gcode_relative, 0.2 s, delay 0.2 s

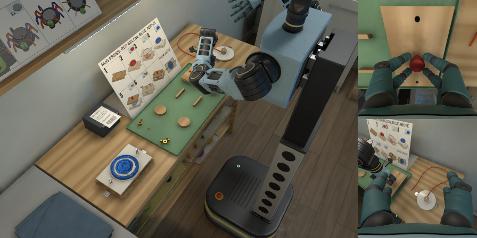R 417 -351 298, 69 46 -56, 52 -85 -5, 112, tips 19 -66 131, 19 66 131, -19 66 131, -19 -66 131. L 424 -117 64, 0 0 -100, 0 -100 0, 22, tips 19 19 131, 19 -20 131, -19 -19 131, -19 20 131. Base. Camera -142 972 1141, 36 -54 -76, -83 -55 0

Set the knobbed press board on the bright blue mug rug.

T2 G91 G1 X0.0 Y0.0 Z0.0 A0.0 B0.0 C0.0 S11.5
T2 M100 (thumb) 0.0 -5.0 0.0
T2 M100 (index) 0.0 6.1 -0.1
T2 M100 (middle) 0.0 5.6 -0.4
T2 M100 (ring) 0.0 -6.6 -0.4
